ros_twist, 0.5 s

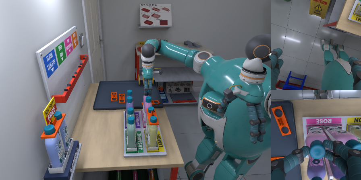R 376 -248 180, 0 2 -100, 23 97 2, 24, tips 0 -20 144, 12 22 146, -12 21 146. L 270 255 316, 0 0 -100, 0 -100 0, 126, tips 0 75 145, 12 -74 147, -12 -74 147. Base. Camera 714 594 676, -27 -84 -47, -95 30 0

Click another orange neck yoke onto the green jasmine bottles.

right_twist: {linear: {x: -0.001, y: -0.002, z: 0.029}, angular: {x: 0.00, y: 0.00, z: 0.00}}
right_gripper: {position: 0.033}
right_thumb: {thumb_x: 0.000, thumb_y: -0.006, thumb_z: 0.003}
right_index: {index_x: 0.000, index_y: 0.004, index_z: 0.000}
right_middle: {middle_x: 0.000, middle_y: 0.004, middle_z: 0.001}
left_twist: {linear: {x: 0.000, y: 0.000, z: 0.000}, angular: {x: 0.00, y: 0.00, z: 0.00}}
left_gripper: {position: 0.126}
left_thumb: {thumb_x: 0.000, thumb_y: 0.000, thumb_z: 0.000}
left_index: {index_x: 0.000, index_y: 0.000, index_z: 0.000}
left_middle: {middle_x: 0.000, middle_y: 0.000, middle_z: 0.000}
cmd_vel: {linear: {x: 0.000, y: 0.000}, angular: {z: 0.000}}
